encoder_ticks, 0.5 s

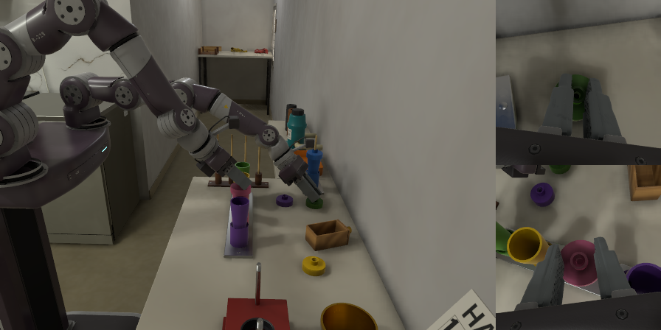R joints -4 19 30 101 122 18 39, 557 -97 145, 61 31 -73, 46 -89 1, 34. L joints -9 88 -11 44 -149 -17 -39, 772 43 33, 66 -26 -71, -36 -93 0, 16. Torso joints 722. Base. Camera 581 -889 519, -1 92 -39, 100 2 2
2006,2264,2385,3195,3432,2256,2492,34,1947,3050,1923,2548,356,1855,1604,16,722,0,0,2048

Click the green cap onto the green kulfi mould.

2010,2257,2327,3239,3359,2246,2564,34,1947,3003,1930,2596,381,1859,1575,12,722,0,0,2048
